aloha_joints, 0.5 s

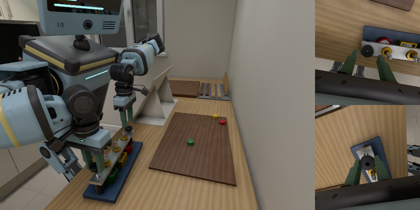R joints 113 80 -85 132 -86 93 -34, 353 -347 122, 0 1 -100, -100 6 0, 30. L joints 135 -3 -102 104 108 -74 102, 335 -90 135, 0 0 -100, 0 -100 0, 45. Torso joints 434. Base. Camera 650 -664 478, -27 88 -39, 96 29 -3
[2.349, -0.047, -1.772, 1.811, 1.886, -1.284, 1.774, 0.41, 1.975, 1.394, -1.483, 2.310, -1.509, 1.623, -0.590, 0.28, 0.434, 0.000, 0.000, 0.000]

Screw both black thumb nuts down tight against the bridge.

[2.318, -0.056, -1.801, 1.816, 1.848, -1.258, 1.780, 0.41, 1.968, 1.390, -1.486, 2.299, -1.520, 1.625, -0.597, 0.23, 0.434, 0.000, 0.000, 0.000]
